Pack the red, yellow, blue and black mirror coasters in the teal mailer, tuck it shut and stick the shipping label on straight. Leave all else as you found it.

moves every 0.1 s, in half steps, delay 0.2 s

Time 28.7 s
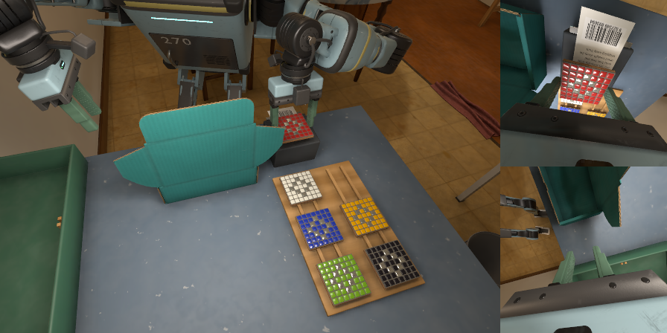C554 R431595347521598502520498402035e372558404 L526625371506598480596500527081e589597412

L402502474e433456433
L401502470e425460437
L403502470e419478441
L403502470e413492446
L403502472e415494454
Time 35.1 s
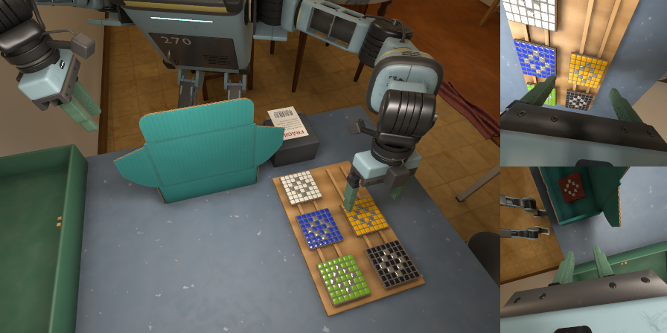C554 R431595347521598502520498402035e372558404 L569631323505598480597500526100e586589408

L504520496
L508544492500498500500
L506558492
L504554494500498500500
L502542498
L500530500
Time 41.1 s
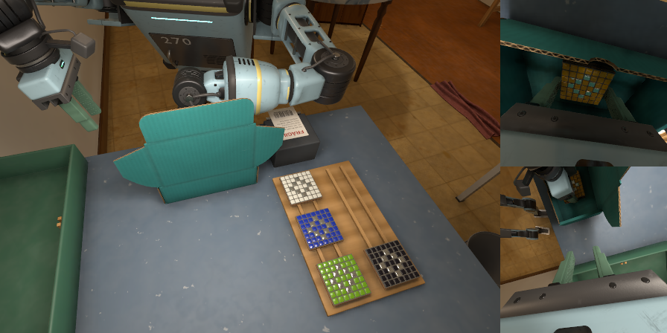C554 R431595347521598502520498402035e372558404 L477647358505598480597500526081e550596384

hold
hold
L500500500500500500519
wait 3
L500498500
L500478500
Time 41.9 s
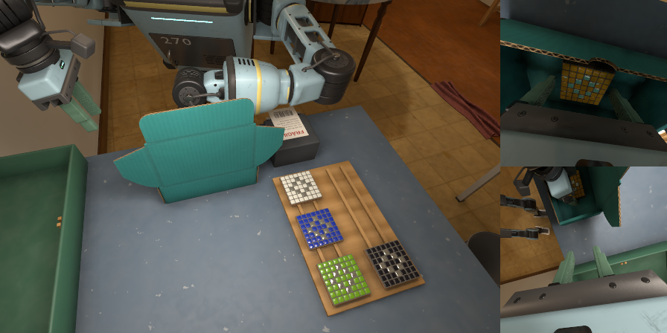C554 R431595347521598502520498402035e372558404 L477647358505598480597500526100e550596384

L500450500
L500424500
L502406502
L520408508e518450508
L546424515e544436521
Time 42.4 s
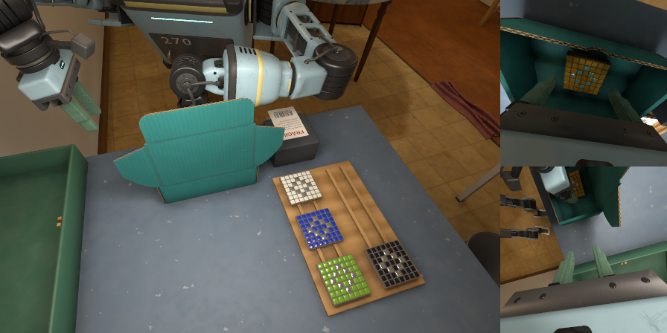C554 R431595347521598502520498402035e372558404 L477635358505598480597500526100e549588384

L572454521e571456533
L588486526e583488541
L599504530e589508548
L599504530e593510558
L599506530
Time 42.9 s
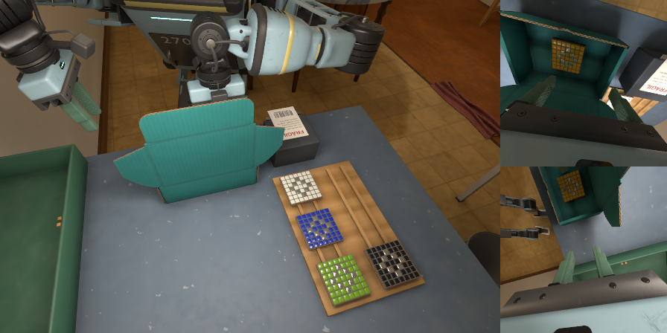C554 R431595347521598502520498402035e372558404 L494621363505598480597500526100e568580393

L599506528
L598508524
L600506518
L600504500
L598506480500498500500
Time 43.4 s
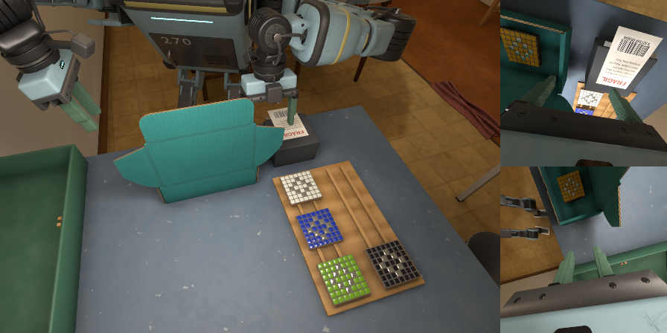C554 R431595347521598502520498402035e372558404 L522623371505598480597500526100e591585413

L585504454
L573502433e510496514
L557502417e492494488
L542500407
L532500403
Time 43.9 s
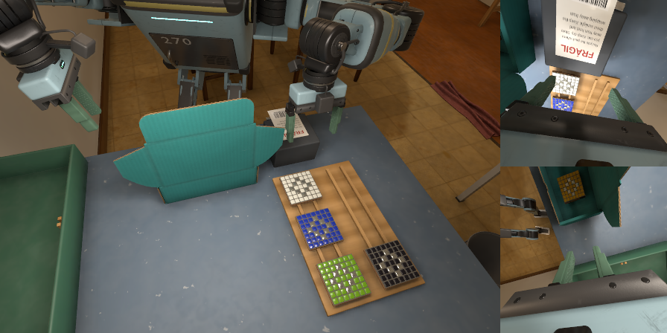C554 R431595347521598502520498402035e372558404 L545624359505598480596500527100e596586422

L530500401
L522504400
L510508398
L484516406
L459526419
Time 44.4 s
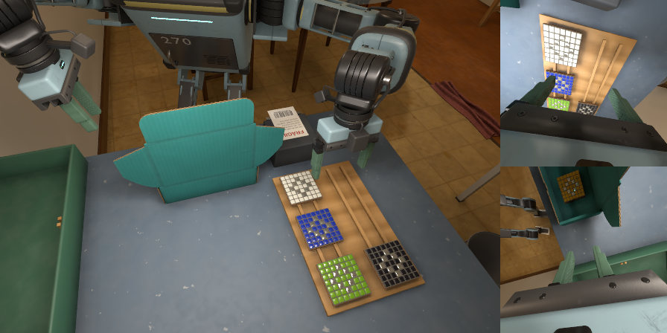C554 R431595347521598502520498402035e372558404 L554625332505598480596500527100e586587408

L447528443
L447524469
L466514487
L486506496
hold
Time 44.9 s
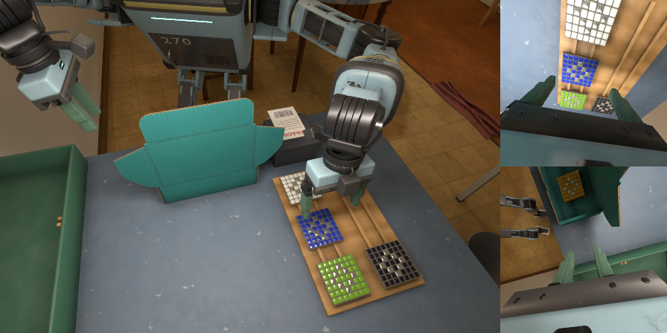C554 R431595347521598502520498402035e372558404 L544631317505598480596500527100e574589396

hold
L502526492500498500500
L502550484
L502558484
L502554490e494516494
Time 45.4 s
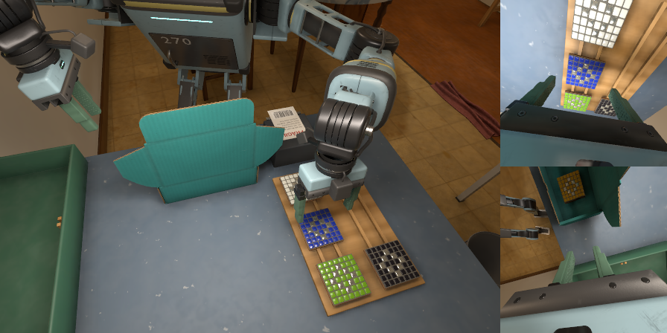C554 R431595347521598502520498402035e372558404 L543635316506598480596500528100e573591396

L500542496
L498528500
L500514500
hold
hold
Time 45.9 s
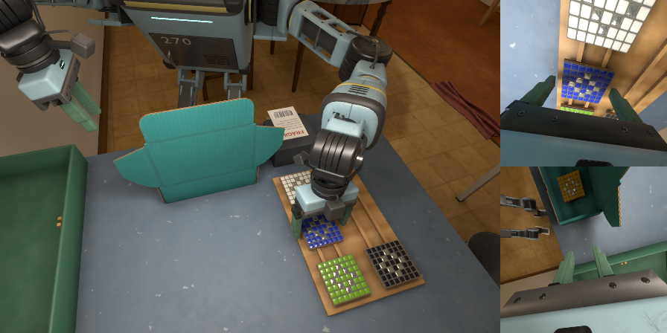C554 R431595347521598502520498402035e372558404 L543647314506598480596500528100e572595395

L500500500500500500475
hold
hold
hold
hold
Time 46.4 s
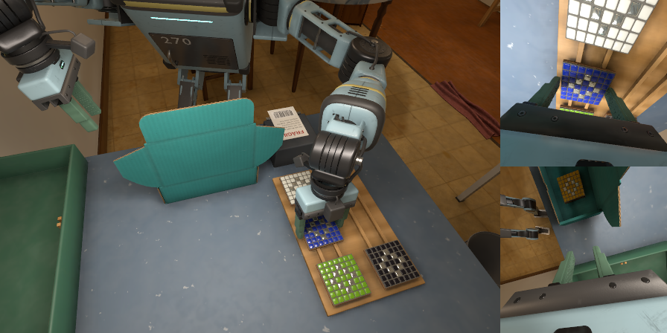C554 R431595347521598502520498402035e372558404 L544647314506598480596500528081e572595395

hold
L500468502
L502434502
L512410504
L526406512
L551430529e534466527
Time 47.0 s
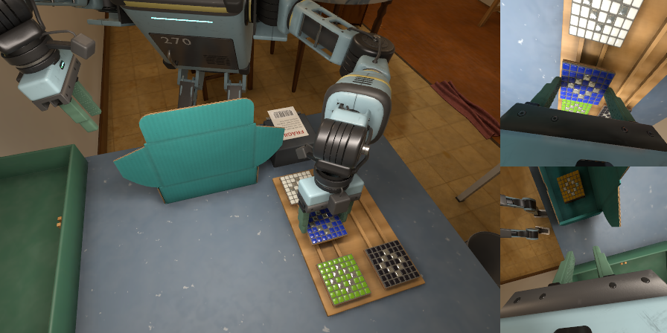C554 R431595347521598502520498402035e372558404 L545632314506598480596500527081e573590395

L563462551
L539484579
L504494598
L480500604502502500500
L470502605
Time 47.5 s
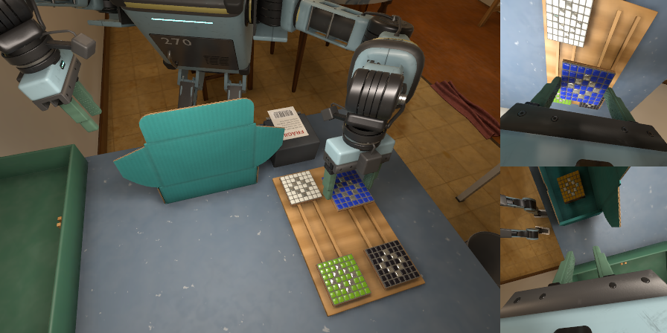C554 R431595347521598502520498402035e372558404 L555624331506598479596500528081e587587409

L466502605e537498553
L462502605
L454500599
L442504591
L423504571
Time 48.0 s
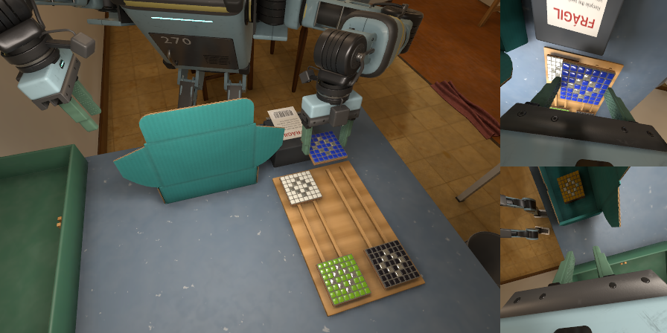C554 R431595347521598502520498402035e372557404 L545624359506598479596500527081e597587423

L405504550
Re500502500 L394502520e453488429
L392502496e436488415
L392502480e424488413
L391504472
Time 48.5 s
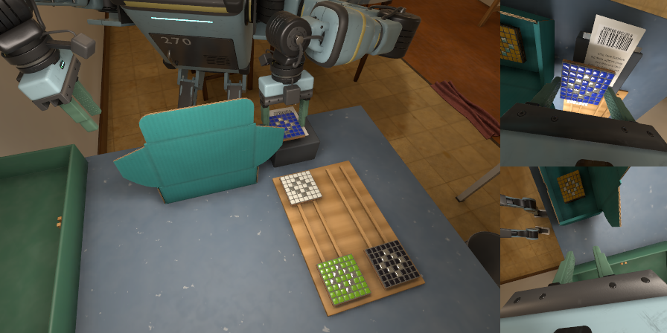C554 R431595347521598502520498402035e372558404 L520624370506598480596500527081e587586409

L393504470
L395504468498502500500
L395502468
L399502470e409490454
L418502475
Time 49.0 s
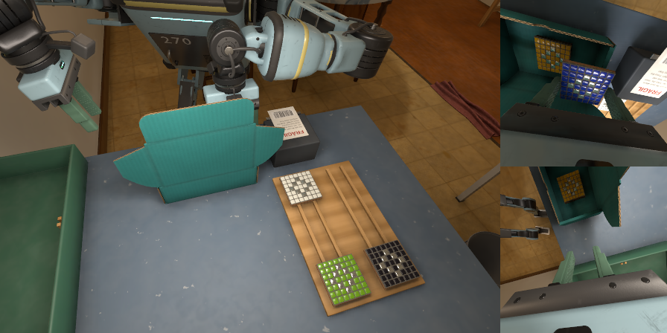C554 R431595347521598502520498402035e372558404 L490626362506598480597499526081e562584389

L440500481
L470500491
L492500498
hold
hold
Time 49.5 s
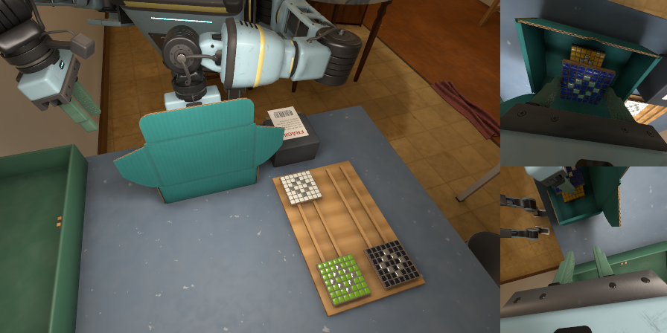C554 R431595347521598502520498402035e372558404 L477626358506598480597500526081e549583384

L500522500
L500546498
L502562498
L500566500
L500556500
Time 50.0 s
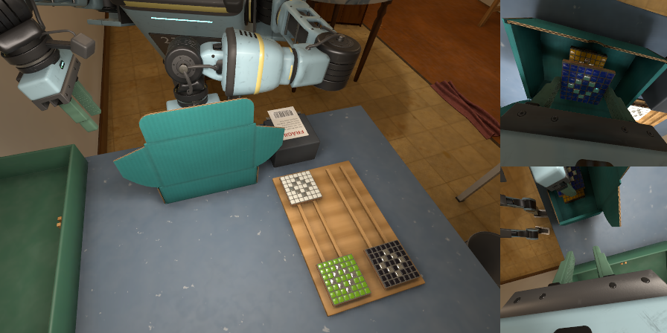C554 R431595347521598502520498402035e372558404 L477635358506598480597500526081e549588384

L500538500e500514500
L500526500e500506500
L500518500
L500510500
hold
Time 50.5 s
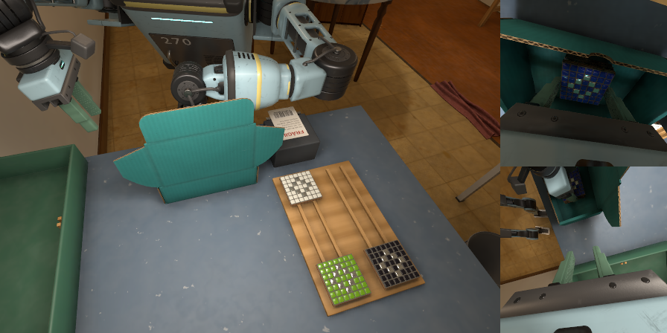C554 R431595347521598502520498402035e372558404 L477645358505598480597500526081e550593384

hold
L500500500
hold
hold
hold
L500500500500500500519
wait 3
L500488500498500500500
